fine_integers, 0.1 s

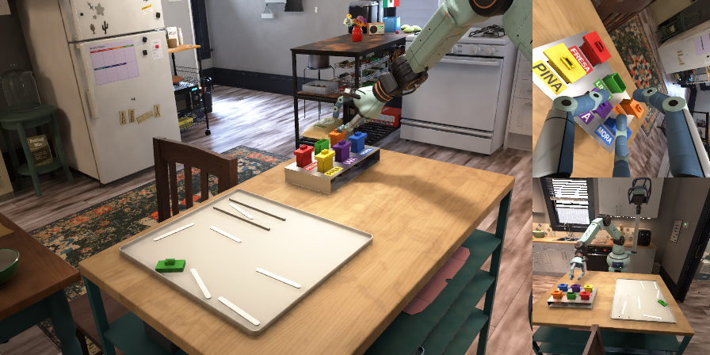R 694 -256 169, 76 5 -65, 36 -86 37, 41, tips 0 -28 147, 24 14 147, -25 15 146. Base. Camera -38 827 574, 64 -65 -40, -73 -68 -6
69438,-25625,16887,25873,7486,12202,4051,0,-2838,14661,2427,1364,14653,-2457,1455,14640,0,0,0

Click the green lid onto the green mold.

69435,-25537,16883,25866,7494,12193,4052,0,-2774,14680,2463,1372,14663,-2463,1493,14678,0,1116,2
